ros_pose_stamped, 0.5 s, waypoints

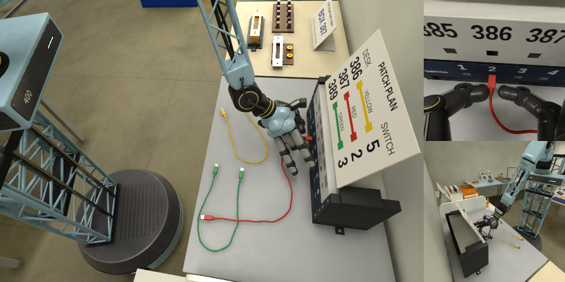R 874 -63 925, 69 -17 -71, -25 -97 -2, 12, tips 0 -20 157, 30 123 159, 0 15 161, -30 127 155. Camera 586 -493 1625, -2 55 -83, 99 -11 -9
pose: {position: {x: 0.8735, y: -0.0630, z: 0.9246}, orientation: {x: 0.916, y: -0.120, z: 0.382, w: 0.040}}
gripper: {position: 0.0117}
thumb: {thumb_x: 0.0000, thumb_y: -0.0197, thumb_z: 0.1569}
index: {index_x: 0.0303, index_y: 0.1229, index_z: 0.1587}
middle: {middle_x: 0.0000, middle_y: 0.0154, middle_z: 0.1612}
ring: {ring_x: -0.0303, ring_y: 0.1265, ring_z: 0.1553}

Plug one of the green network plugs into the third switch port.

pose: {position: {x: 0.7911, y: -0.1057, z: 0.9406}, orientation: {x: 0.913, y: 0.143, z: 0.379, w: -0.039}}
gripper: {position: 0.0223}
thumb: {thumb_x: 0.0000, thumb_y: -0.0237, thumb_z: 0.1579}
index: {index_x: 0.0303, index_y: 0.1250, index_z: 0.1564}
middle: {middle_x: 0.0000, middle_y: 0.0224, middle_z: 0.1602}
ring: {ring_x: -0.0303, ring_y: 0.1255, ring_z: 0.1563}
